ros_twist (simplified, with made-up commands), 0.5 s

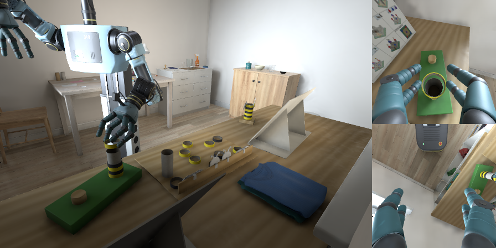R 475 29 425, 0 0 -100, 0 100 0, 112, tips 19 -66 131, 19 66 131, -19 66 131, -19 -66 131. L 494 413 181, 77 -17 -61, -22 -98 0, 47, tips 19 32 131, 19 -32 131, -19 -32 131, -19 32 131. Base. Camera 959 823 478, -88 -28 -39, -32 95 3

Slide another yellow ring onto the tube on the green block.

right_twist: {linear: {x: -0.001, y: 0.000, z: 0.000}, angular: {x: 0.00, y: 0.00, z: 0.00}}
right_gripper: {position: 0.112}
right_thumb: {thumb_x: 0.000, thumb_y: 0.000, thumb_z: 0.000}
right_index: {index_x: 0.000, index_y: 0.000, index_z: 0.000}
right_middle: {middle_x: 0.000, middle_y: 0.000, middle_z: 0.000}
right_ring: {ring_x: 0.000, ring_y: 0.000, ring_z: 0.000}
left_twist: {linear: {x: 0.001, y: 0.000, z: -0.002}, angular: {x: 0.00, y: 0.01, z: 0.00}}
left_gripper: {position: 0.047}
left_thumb: {thumb_x: 0.000, thumb_y: 0.000, thumb_z: 0.000}
left_index: {index_x: 0.000, index_y: 0.000, index_z: 0.000}
left_middle: {middle_x: 0.000, middle_y: 0.003, middle_z: 0.000}
left_ring: {ring_x: 0.000, ring_y: -0.004, ring_z: 0.000}
cmd_vel: {linear: {x: 0.000, y: 0.000}, angular: {z: 0.000}}
